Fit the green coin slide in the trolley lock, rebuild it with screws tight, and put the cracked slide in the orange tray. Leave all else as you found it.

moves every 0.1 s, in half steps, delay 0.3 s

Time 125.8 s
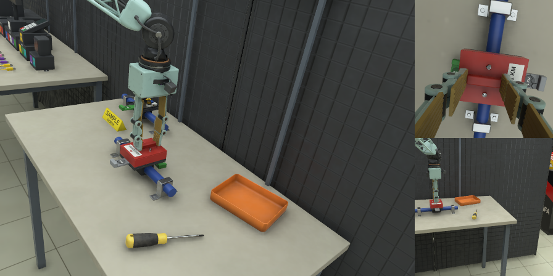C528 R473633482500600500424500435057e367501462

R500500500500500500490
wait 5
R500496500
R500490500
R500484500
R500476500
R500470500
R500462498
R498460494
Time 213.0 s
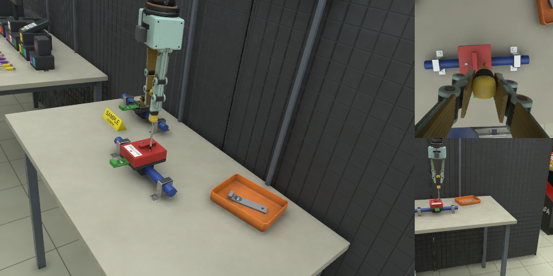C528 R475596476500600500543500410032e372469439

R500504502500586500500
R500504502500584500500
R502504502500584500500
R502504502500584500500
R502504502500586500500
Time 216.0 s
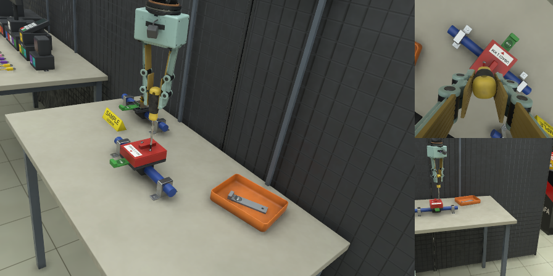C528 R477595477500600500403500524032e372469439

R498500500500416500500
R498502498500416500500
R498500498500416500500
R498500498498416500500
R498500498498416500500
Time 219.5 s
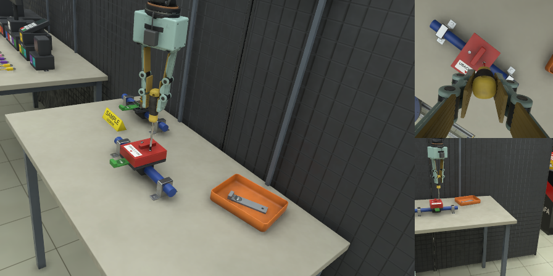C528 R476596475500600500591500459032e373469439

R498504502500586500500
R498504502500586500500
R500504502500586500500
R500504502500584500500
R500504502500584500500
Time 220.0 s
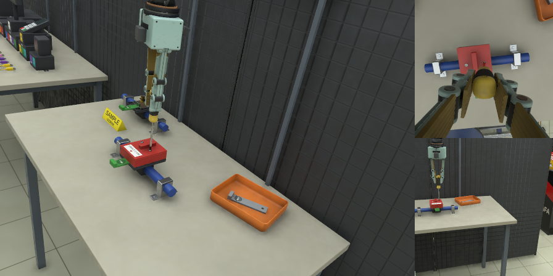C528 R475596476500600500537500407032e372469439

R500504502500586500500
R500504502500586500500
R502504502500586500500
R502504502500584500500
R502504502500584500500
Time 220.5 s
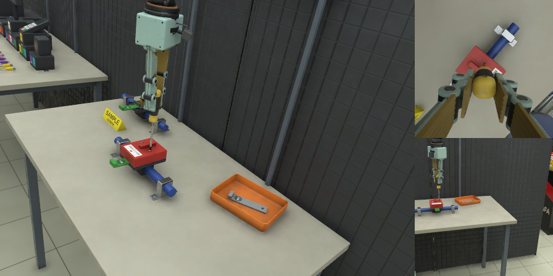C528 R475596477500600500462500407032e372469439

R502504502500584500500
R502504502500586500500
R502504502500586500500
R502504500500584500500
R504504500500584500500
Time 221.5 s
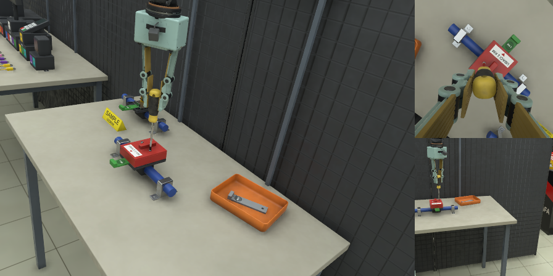C528 R477596477500600500406500534032e373470439

R502504498500564500500
R502504500500530500500
R500504500
hold
hold
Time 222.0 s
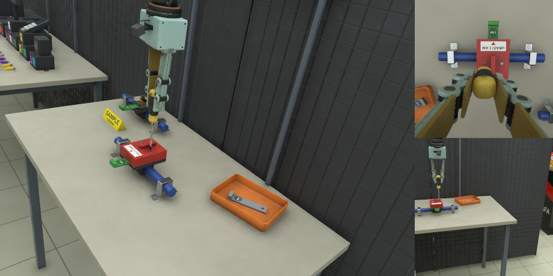C528 R477596477500600500447500585032e373470439

R500500500
R500492500
R500488502500480500500
R500490502500446500500
R498498502500424500500
R498500502500416500500
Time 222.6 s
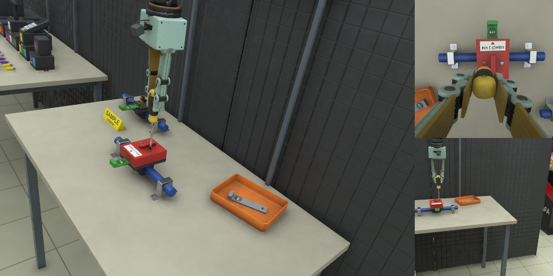C528 R477596477500600500447500585032e373470439

R498498502500418500500
R498500502500418500500
R496502500500416500500
R496500500500416500500
R498498500500418500500
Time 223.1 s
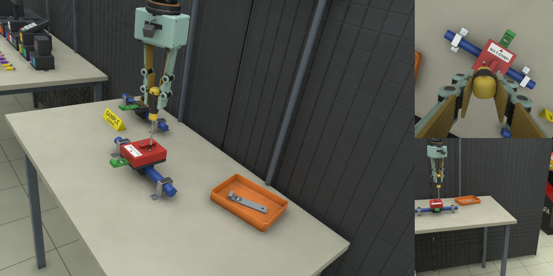C528 R477595477500600501407500537032e372469439

R498500500500418500500
R498500498500416500500
R498500498500416500500
R498498498500416500500
R498500498498416500500
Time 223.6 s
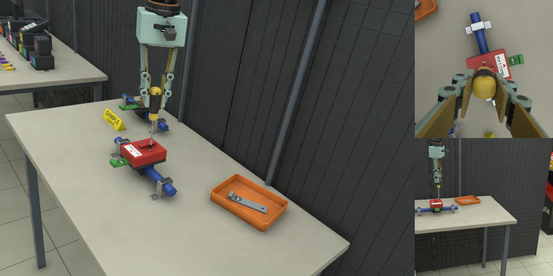C528 R476595477500600501407500463032e372469439

R498500496498416500500
R498500498500418500500
R500500498500418500500
R500500498500416500500
R500500498500416500500
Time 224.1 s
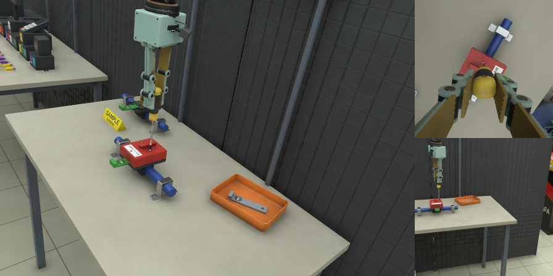C528 R475595477500600500459500409032e372468439

R500500496500416500500
R500498496500416500500
R502500498500416500500
R502500498500418500500
R502500498500416500500
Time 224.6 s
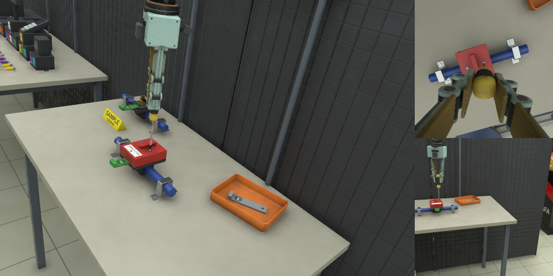C528 R475595476500600500534500406032e372468439

R502500498500416500500
R502500498500416500500
R502500500500418500500
R502498500500418500500
R504498500500416498500
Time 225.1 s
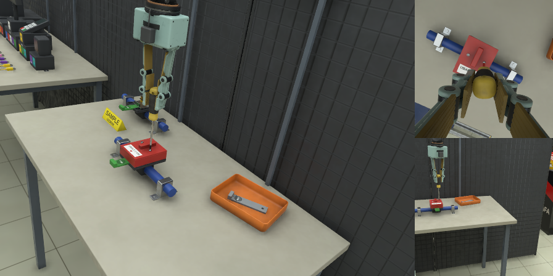C528 R476595475500600500590500456032e372469438

R504500500500416498500
R502502500500416500500
R502506502500432500500
R502510502500464500500
R500510500500506500500
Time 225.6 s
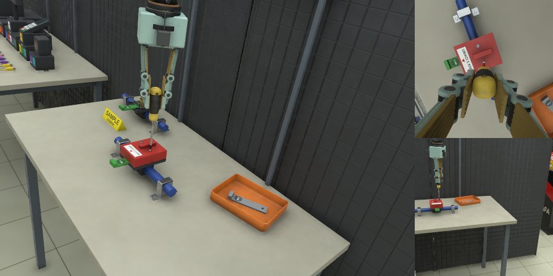C528 R477595475500600500595500530032e372469438

R498506498500546500500
R498506498500574500500
R498506500500584500500
R498506500500584500500
R498506500500584500500
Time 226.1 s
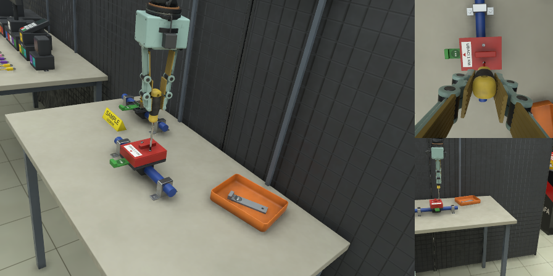C528 R477596475500600500589500546032e373469439

R498506500500584500500
R498506500500586500500
R496506500500586500500
R498506502500586500500
R498506502500584500500
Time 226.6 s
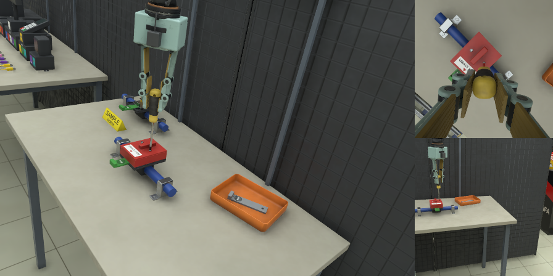C528 R476596475500600500596500474032e373469438

R498506502500584500500
R498506502500584500500
R498506502500584500500
R500506502500586500500
R498506502500586500500
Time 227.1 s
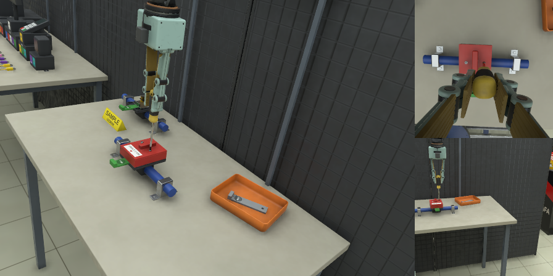C528 R476596476500600500552500414032e372469439

R500506502500584500500
R500506502500584500500
R500506502500584500500
R502506502500586500500
R502506502500586500500
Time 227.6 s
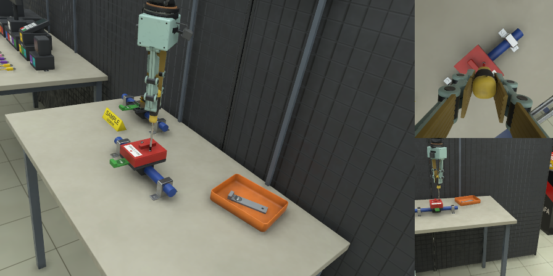C528 R475596476500600500479500402032e372469439

R502506502500586500500
R500506502500586500500
R502506502500586500500
R502506502500588500500
R502506500502566500500
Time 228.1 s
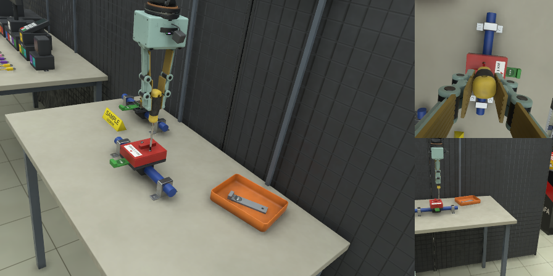C528 R476596477500600500418500443032e372469439

R500506500502534500500
hold
R500506502500506500500
hold
hold
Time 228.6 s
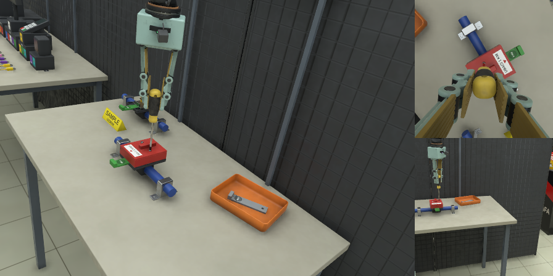C528 R476596477500600500400500496032e373470439

R500502500
R500496500
R500484500500492500500
R498470500500474500500
R496466502500450500500
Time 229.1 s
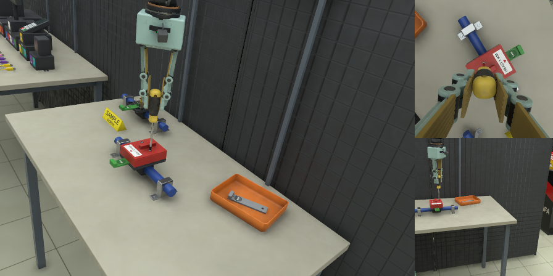C528 R476596477500600500400500497032e373470439

R494476504500428500500
R494486506500418500500
R492492506500416500500
R490496507500416500500
R490500507500414500500
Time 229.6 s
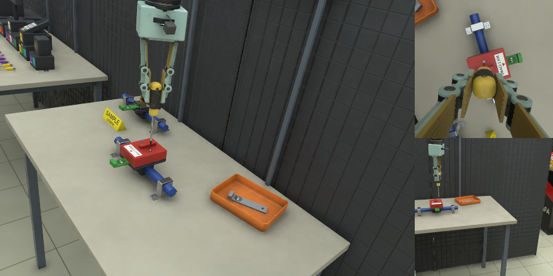C528 R476591477500600500407500464032e371467439

R490498507500416500500
R492500508500416502500
R490500507498414502500
R492500508500414500500
R492500508500416500500
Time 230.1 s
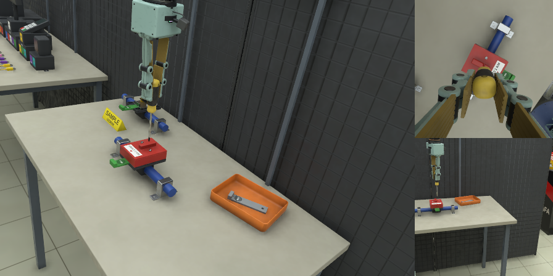C528 R473590479500600501458501409032e369466439

R492500508500416500500
R492502508500416500500
R492498508500416500500
R493498510500416500500
R493500510500414500500
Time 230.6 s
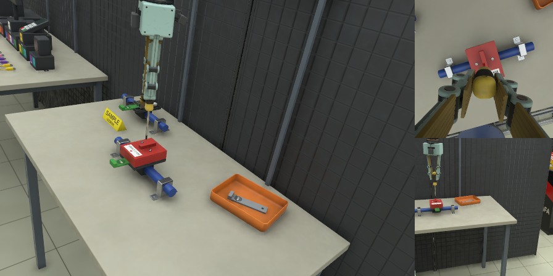C528 R471590481500600500534500406032e368465441

R493500510500414500500
R493500510500414500500
R495500510500416500500
R498504506500416500500
R500504502500416500500
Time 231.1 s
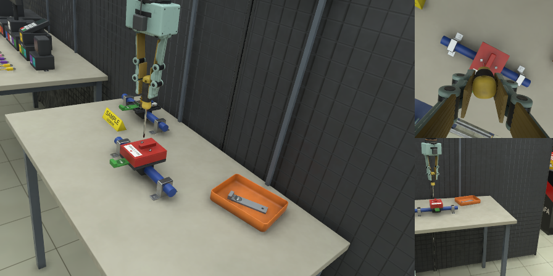C528 R469590483500600500590500457032e366464442

R502508502500418500500
R502512502500436500500
R502516500500456500500
R500514500500478500500
R500508500
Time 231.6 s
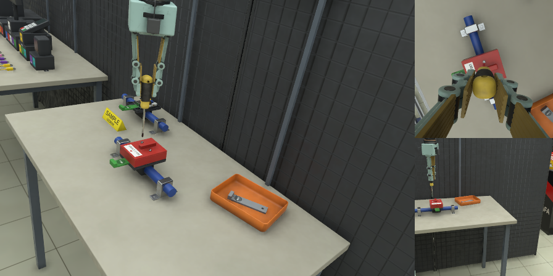C528 R468591485500600500595500532032e366464443

hold
R500500500500498500500
hold
hold
R500502500
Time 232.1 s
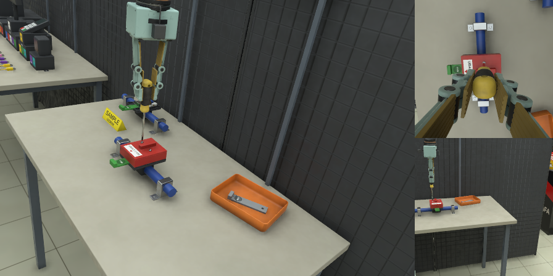C528 R469594485500600500586500551032e367466443

R500504500
R500508500
R500508498
R500508498
R500506500
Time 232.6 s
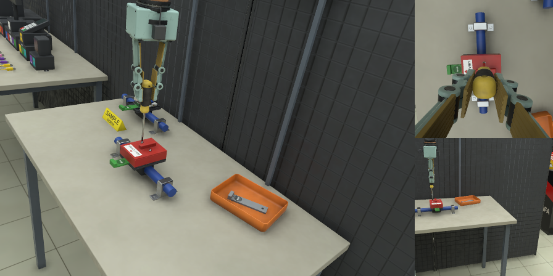C528 R469595485500600500586500552032e367466443

R500506500
hold
hold
R498506500500534500500
R498506500500568500500
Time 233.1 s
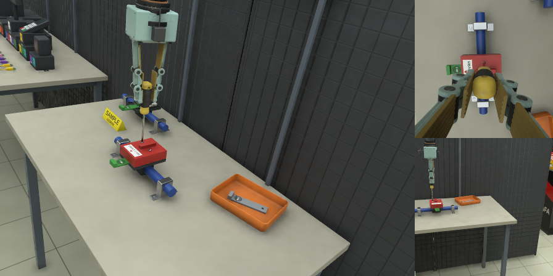C528 R469595485500600500586500552032e368466443

R498508500500584500500
R498508500500586502500
R498508500500586502500
R498508500500586500500
R498508500500586500500
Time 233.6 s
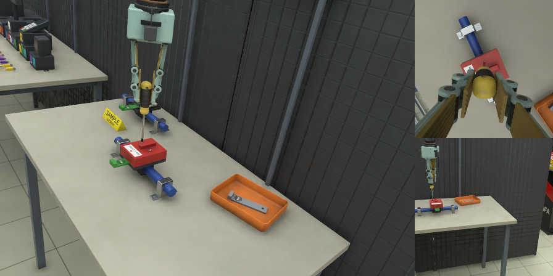C528 R468595485500600500600500508032e367466443

R498506502500586500500
R498506502500586500500
R498506502500586500500
R498506502500586500500
R500506502500586502500
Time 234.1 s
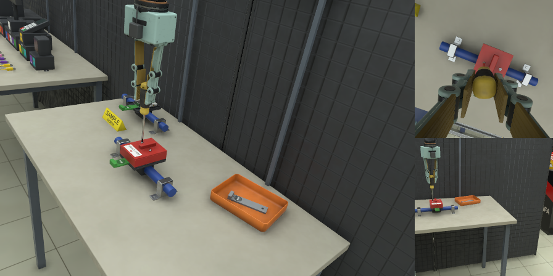C528 R468596485500600500576500436032e367465443

R500506502500584502500
R500506502500584500500
R500506502500586500500
R500506502500586500500
R502506502500586502500
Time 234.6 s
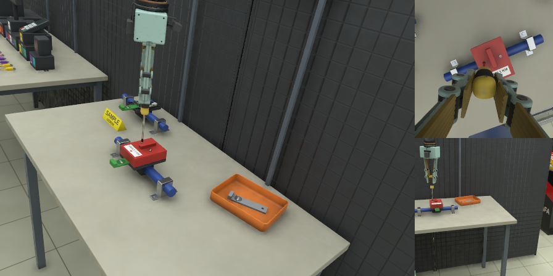C528 R467596486500600500510500401032e367465443

R500506502500586500500
R502506502500586500500
R502506502500584500500
R502506502500586502500
R502506502500586500500
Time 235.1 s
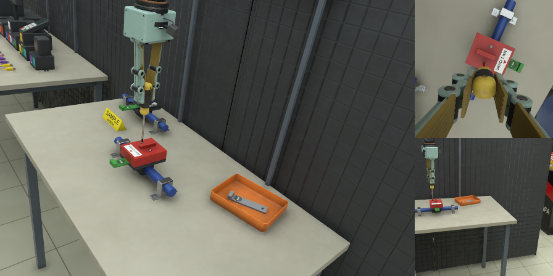C528 R467596486500600500437500422032e367465444

R502506500500586500500
R502506500500584500500
R504506500500586502500
R502506500500586500500
R504506500500586500500
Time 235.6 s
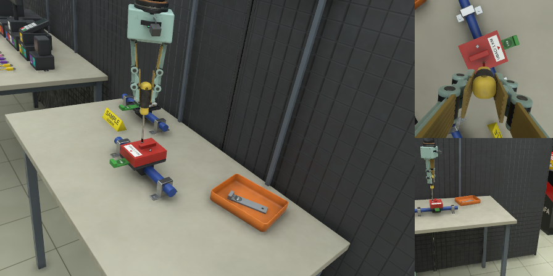C528 R468596487500600500401500488032e367466444

R502506498500584500500
R504506498500586500500
R502506498500580500500
R502506498500552500500
hold
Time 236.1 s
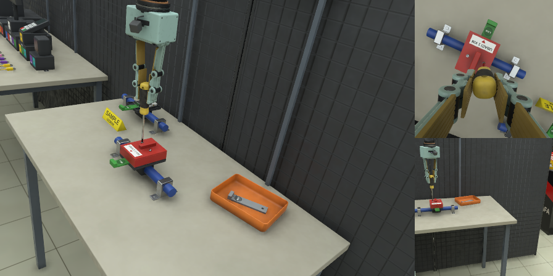C528 R469596487500600500420500560032e368466444

hold
hold
R500498500
R500492500500494500500
R498490502500466500500
R498492502500436500500
